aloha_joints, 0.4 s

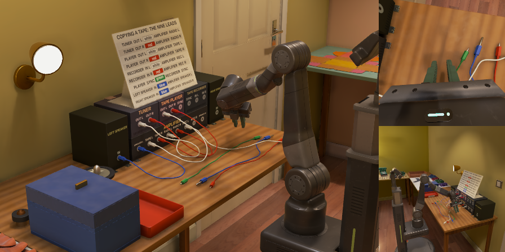R joints 9 20 98 -34 53 84, 489 -221 868, 14 -47 -87, -96 -28 0, 21. Torso joints 242. Base. Camera -775 1728 1738, 58 -74 -35, -79 -62 -1
[0.150, 0.345, 1.716, -0.592, 0.932, 1.459, 0.19, 0.242, 0.000, 0.000, 0.000]

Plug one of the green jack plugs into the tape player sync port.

[0.203, 0.361, 1.715, -0.596, 1.050, 1.697, 0.19, 0.242, 0.000, 0.000, 0.000]
